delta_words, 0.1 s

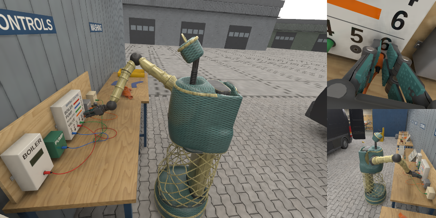R -626 671 1103, -92 37 -10, -11 -1 99, 14. Base. Camera 753, 3 47 88, 100 -6 0

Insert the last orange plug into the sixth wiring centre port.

R right 2 open 16 B500500500
